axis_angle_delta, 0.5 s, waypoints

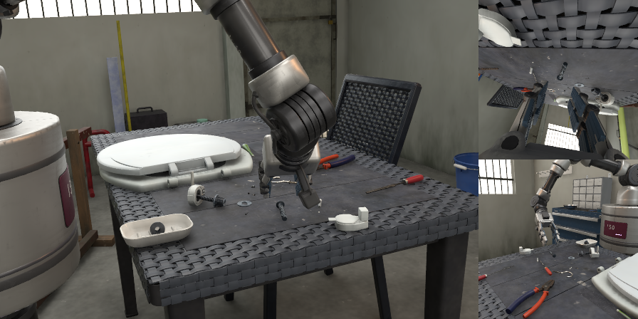R 540 -102 74, 24 75 -61, -95 31 0, 49. Camera 175 -869 356, 33 90 -27, 93 -36 -5

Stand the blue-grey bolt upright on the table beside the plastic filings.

position: 0.0 0.0 -4.2; rotation: -0.02 0.00 -1.00 0.8; gripper: 2.5
